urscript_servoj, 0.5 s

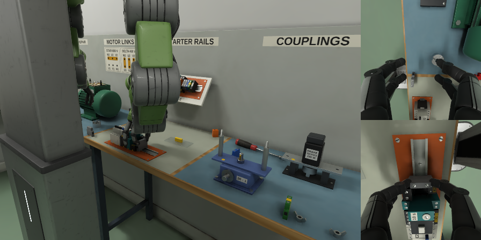R joints -54 -16 51 73 128 138 2, 302 109 50, 0 0 -100, -100 1 0, 32, tips 19 -25 145, 18 24 145, -18 60 149, -18 -61 149. L joints 59 -20 84 46 124 142 -114, 290 546 141, 0 0 -100, 100 0 0, 61, tips 19 38 147, 18 -39 147, -18 -39 147, -18 38 147. Torso joints 736. Base. Camera -328 -606 439, 75 58 -30, 62 -79 1
servoj([-0.9399, -0.2800, 0.8851, 1.2736, 2.2292, 2.4080, 0.0329]) # right
rq_move(189) # right
set_thumb([0.019, -0.025, 0.145]) # right
set_index([0.018, 0.024, 0.145]) # right
set_middle([-0.018, 0.060, 0.149]) # right
set_ring([-0.018, -0.061, 0.149]) # right
servoj([1.0243, -0.3522, 1.4656, 0.8027, 2.1725, 2.4762, -1.9947]) # left
rq_move(133) # left
set_thumb([0.019, 0.038, 0.147]) # left
set_index([0.018, -0.039, 0.147]) # left
set_middle([-0.018, -0.039, 0.147]) # left
set_ring([-0.018, 0.038, 0.147]) # left
set_torso([0.736])
set_base([0.000, 0.000, 0.0000])

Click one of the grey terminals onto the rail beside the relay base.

servoj([-0.9368, -0.3006, 0.9043, 1.2831, 2.2220, 2.4266, 0.0159]) # right
rq_move(219) # right
set_thumb([0.019, 0.011, 0.127]) # right
set_index([0.018, -0.023, 0.120]) # right
set_middle([-0.018, 0.073, 0.147]) # right
set_ring([-0.018, -0.074, 0.146]) # right
servoj([1.0244, -0.3541, 1.4731, 0.8001, 2.1683, 2.4817, -1.9989]) # left
rq_move(131) # left
set_torso([0.734])
set_base([0.000, 0.000, 0.0002])
